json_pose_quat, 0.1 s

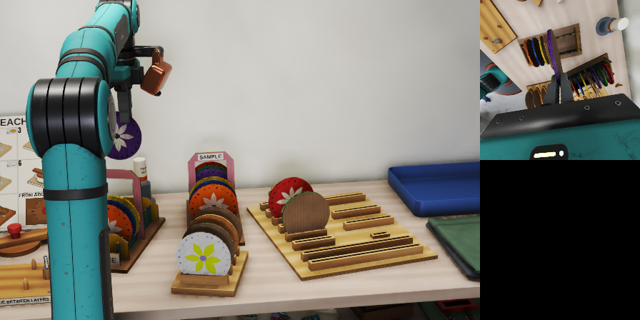R 729 -31 297, 0 0 -100, 97 -26 0, 5. Camera -862 -190 716, 95 -6 -32, -7 -100 -3
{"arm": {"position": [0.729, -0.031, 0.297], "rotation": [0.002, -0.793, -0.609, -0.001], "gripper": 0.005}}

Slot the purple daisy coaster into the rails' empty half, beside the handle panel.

{"arm": {"position": [0.729, -0.031, 0.293], "gripper": 0.000}}
